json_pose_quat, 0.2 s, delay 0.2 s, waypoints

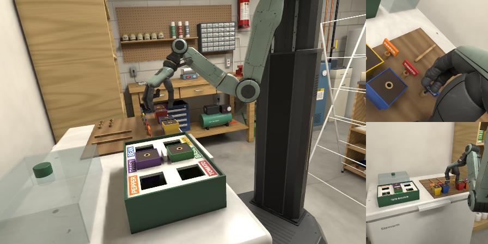R 408 -307 105, 1 0 -100, 97 -23 1, 64, tips 20 15 149, 31 97 150, 8 98 150, -14 49 80. Base. Camera 915 393 297, -63 -71 -30, -73 68 -8
{"arm": {"position": [0.408, -0.307, 0.105], "rotation": [0.002, 0.784, 0.621, 0.003], "gripper": 0.064, "thumb": [0.020, 0.015, 0.149], "index": [0.031, 0.097, 0.150], "middle": [0.008, 0.098, 0.150], "ring": [-0.014, 0.049, 0.080]}, "base": [0.000, 0.000, 0.000]}

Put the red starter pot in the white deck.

{"arm": {"position": [0.372, -0.367, 0.096], "rotation": [-0.001, 0.849, 0.528, 0.000]}}
